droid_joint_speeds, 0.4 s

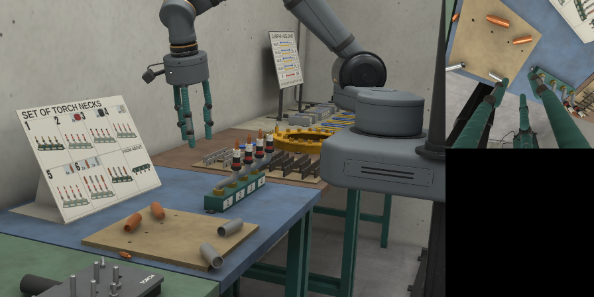R joints 53 -79 34 87 -32 80 114, 504 0 211, -6 -20 -98, 96 -28 0, 51. Torso joints 888. Base. Camera -125 1228 475, 40 -89 -21, -91 -42 3

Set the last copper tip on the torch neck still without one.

[-0.55, 0.16, 0.44, -0.32, -0.03, 0.05, -0.01, 0.60, 0.000, 0.000, 0.000, 0.000]
